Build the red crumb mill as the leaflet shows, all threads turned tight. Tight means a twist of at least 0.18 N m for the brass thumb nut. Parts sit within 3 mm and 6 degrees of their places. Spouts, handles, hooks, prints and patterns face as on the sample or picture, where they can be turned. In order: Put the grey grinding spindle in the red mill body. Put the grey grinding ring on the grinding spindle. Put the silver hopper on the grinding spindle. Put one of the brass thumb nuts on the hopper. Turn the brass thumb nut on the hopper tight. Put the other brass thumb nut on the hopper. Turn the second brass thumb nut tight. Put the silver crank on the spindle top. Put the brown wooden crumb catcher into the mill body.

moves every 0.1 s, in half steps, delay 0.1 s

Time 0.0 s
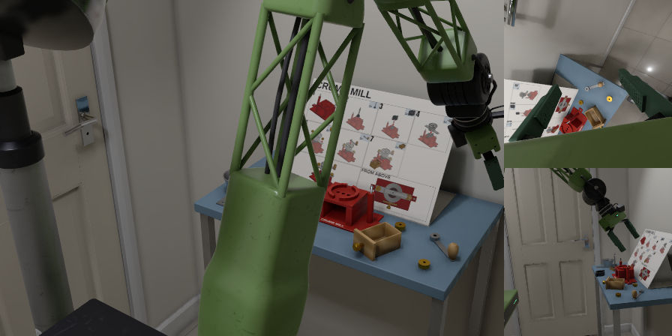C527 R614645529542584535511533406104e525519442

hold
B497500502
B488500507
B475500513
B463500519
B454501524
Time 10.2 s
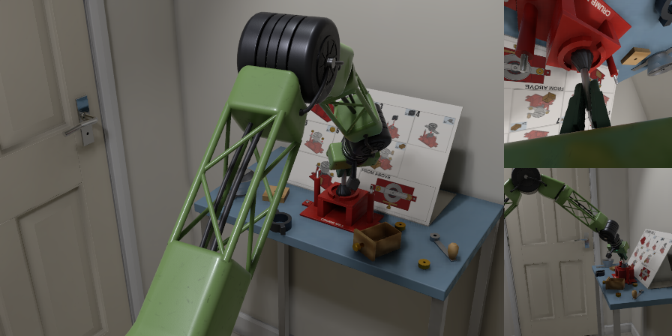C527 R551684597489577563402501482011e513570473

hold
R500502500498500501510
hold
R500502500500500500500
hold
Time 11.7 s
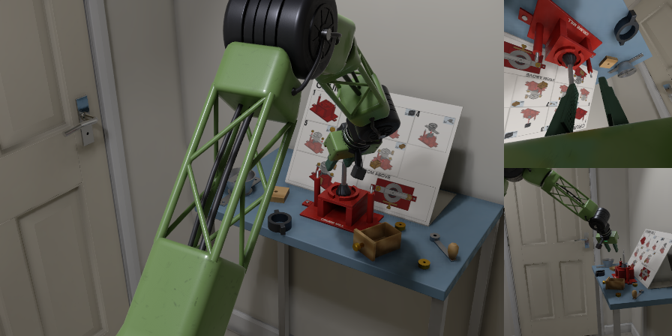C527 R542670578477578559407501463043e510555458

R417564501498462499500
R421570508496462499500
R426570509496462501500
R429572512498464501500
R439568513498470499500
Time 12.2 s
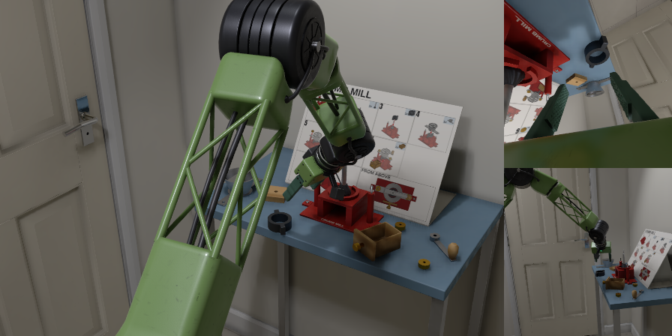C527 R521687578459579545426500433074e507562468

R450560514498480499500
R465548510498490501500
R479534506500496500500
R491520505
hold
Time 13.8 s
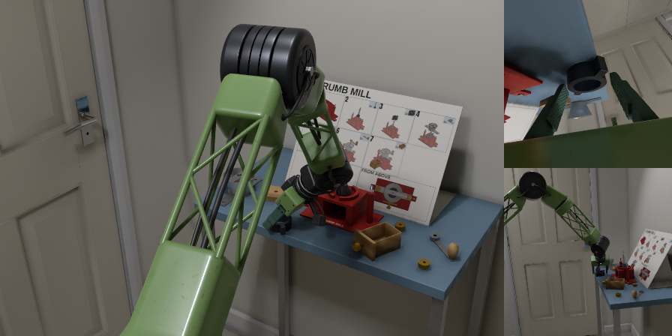C527 R509707583453580538436500423074e506576482

hold
R500500500
hold
hold
hold
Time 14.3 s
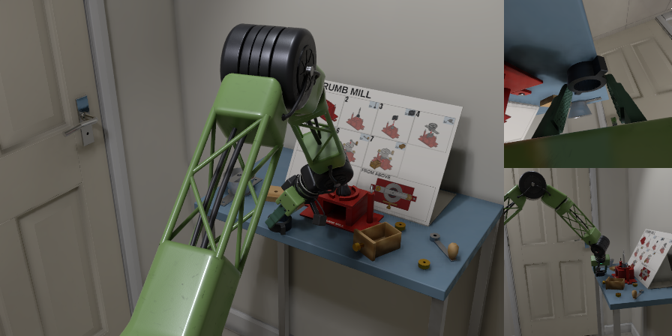C527 R509707583453580538436500423059e506576482

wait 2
R507490496
R514474492
R524452491500504500500
R532436495500508500500
R538422504501516502500
R545414510501524504500
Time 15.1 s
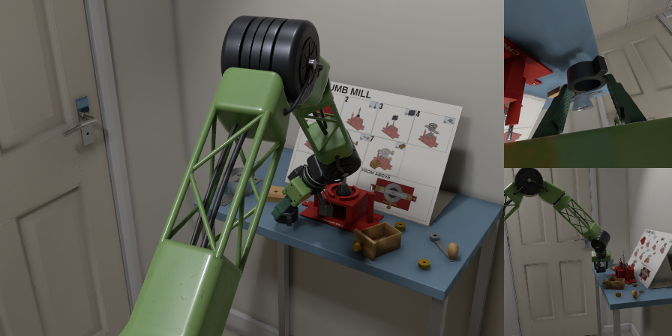C527 R514698581455580540434500425059e507571477

R548412513501528504500
R551412517501532502500
R551412519501532502500
R554412520503532503500
R557416523503532503500
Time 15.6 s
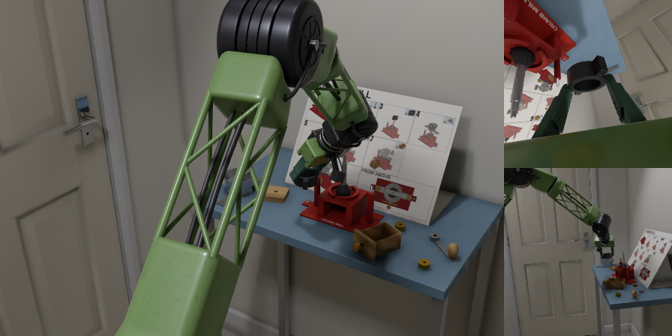C527 R527674585465579551416498445059e507561467

R559422525501532504500
R570436528501534502500
R575464530501534502500
R560518527503532503500
R540570518503528503500
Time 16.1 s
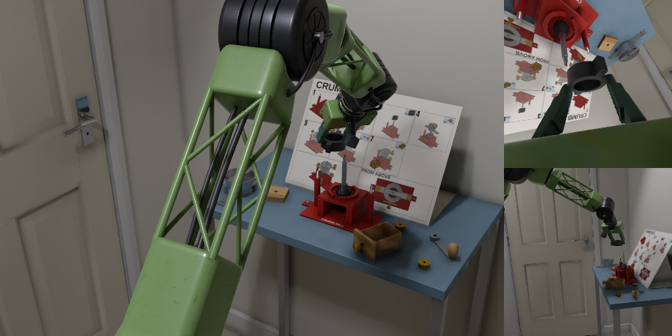C527 R545656592480577560404496474059e508558462

R522594510501522502500
R509596504500514500500
R502588499500508500500
R501574498
R499550498
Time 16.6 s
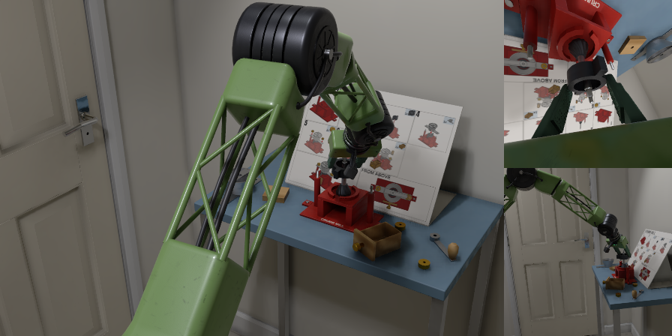C527 R551679595490576564401494492059e512566470

R500532500
hold
R500504500
hold
hold
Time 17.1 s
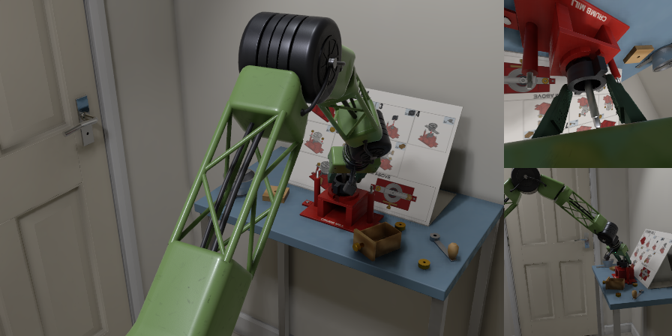C527 R551687595490577564401494492059e514570472

hold
hold
R498502499502498499500
R498504499
R500506500
R500506500
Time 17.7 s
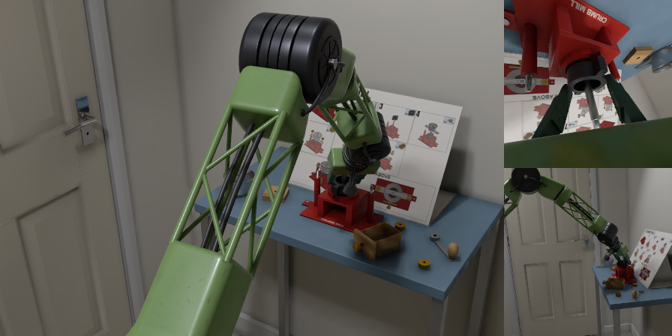C527 R551688595490576564401494491059e514570473

R500504500
R500502500
R501502498
R503502497
R501500498498500499500
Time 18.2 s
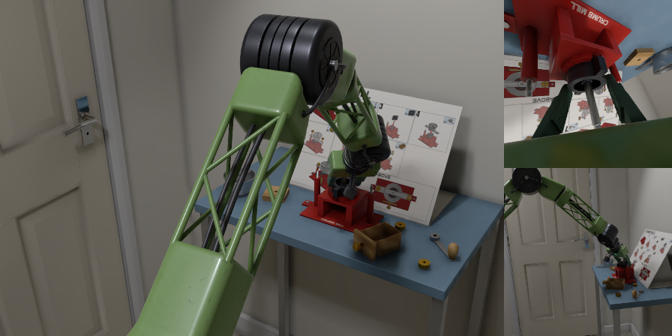C527 R551689595490576564401494491059e514571473

R500502500497500497500
R500504500496500493500
R500506500496500493500
R498506501496500495500
R498508501497500497500
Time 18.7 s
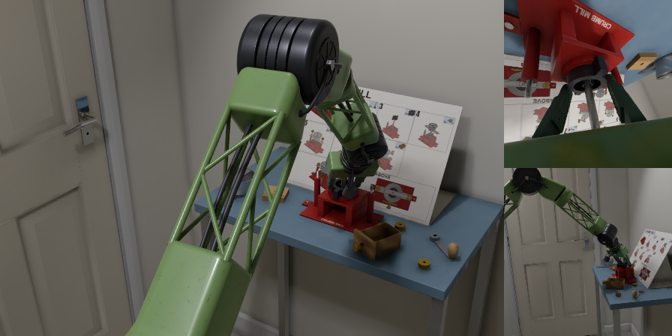C527 R551690595493579561400498491058e513571474

hold
R500500500499500498500
hold
hold
R500502500500500500510
hold
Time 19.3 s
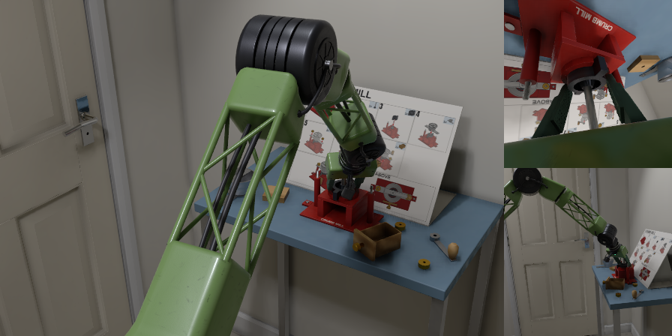C527 R551691595494579561400500491058e512571475

hold
hold
hold
hold
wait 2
R500496500
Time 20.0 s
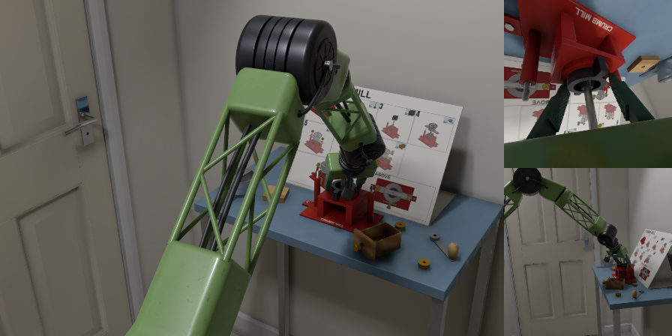C527 R551692595494579560400500491069e512571475

R500482500
R500464500
R498440501
R491422505500498500500
R474412512500492500500
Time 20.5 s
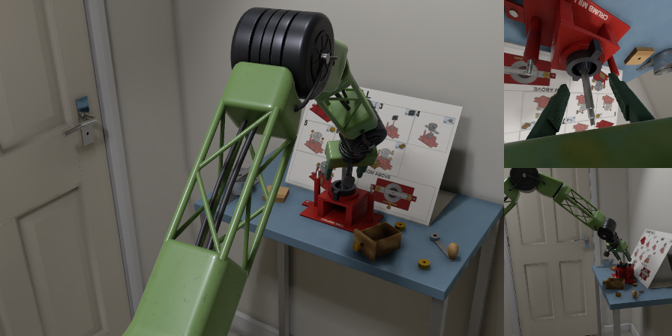C527 R551682595494579560400500491069e511568472

R454416522500486500535
R429444535502480501500
R409474545502474501500
R402506549502472501500
R401520547502472501500
